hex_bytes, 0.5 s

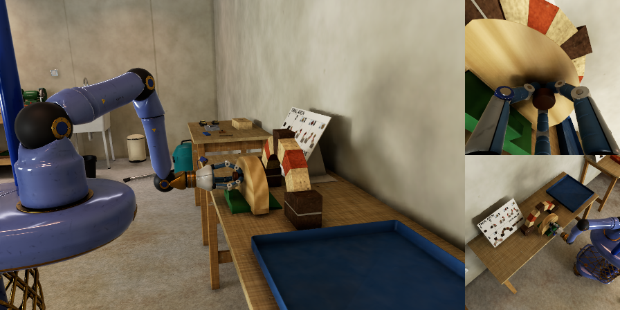R 12 353 1114, 99 0 14, 13 -50 -85, 12, tips 0 -12 145, 12 7 144, -13 8 145. Base. Camera 453, -1 24 97, 100 3 0

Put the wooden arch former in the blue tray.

9419EE7C186D755810FFF80080080082081C8167E981881A800800800
